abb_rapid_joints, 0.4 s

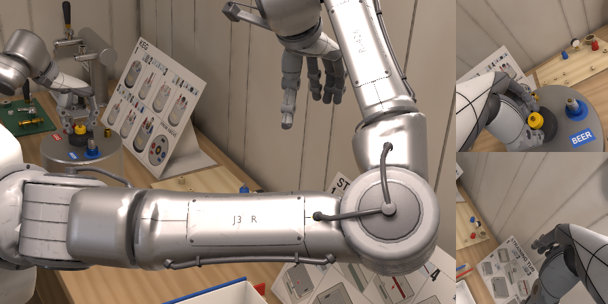R joints 63 86 -16 112 -93 99 -140, 499 -331 539, 0 0 -100, 100 0 0, 104, tips 9 -10 133, 25 112 135, 7 113 135, -11 113 131. L joints 86 83 -107 120 52 -34 62, 630 329 248, -1 0 -100, -96 28 1, 30, tips 15 -28 134, 26 -73 136, 7 -73 135, -11 -44 71. Torso joints 763. Base. Camera -367 -785 980, 73 50 -48, 58 -82 3
T_ROB_R: MoveAbsJ [62.6,85.5,-16.3,111.6,-93.0,99.1,-139.6], vmax, fine, tool0;
T_ROB_R: g_MoveTo 103.7;
T_ROB_R: Set_thumb [8.8,-10.0,133.1];
T_ROB_R: Set_index [24.9,112.2,134.9];
T_ROB_R: Set_middle [6.5,112.7,135.3];
T_ROB_R: Set_ring [-11.4,113.1,131.3];
T_ROB_L: MoveAbsJ [86.2,82.9,-106.8,119.8,51.8,-34.1,62.0], vmax, fine, tool0;
T_ROB_L: g_MoveTo 29.6;
T_ROB_L: Set_thumb [14.8,-27.7,134.2];
T_ROB_L: Set_index [26.0,-73.5,135.7];
T_ROB_L: Set_middle [7.1,-73.5,135.3];
T_ROB_L: Set_ring [-10.8,-43.8,71.2];
Set_torso [763.5];
Set_base [0.0,0.0,0.0];

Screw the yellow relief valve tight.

T_ROB_R: MoveAbsJ [62.6,85.5,-16.4,111.6,-93.1,99.1,-139.6], vmax, fine, tool0;
T_ROB_L: MoveAbsJ [84.8,74.0,-101.9,123.1,47.3,-72.4,113.0], vmax, fine, tool0;
T_ROB_L: g_MoveTo 30.2;
T_ROB_L: Set_thumb [14.4,-27.7,134.2];
T_ROB_L: Set_index [26.0,-73.6,135.8];
T_ROB_L: Set_middle [7.1,-74.1,135.4];
T_ROB_L: Set_ring [-10.8,-43.7,71.3];
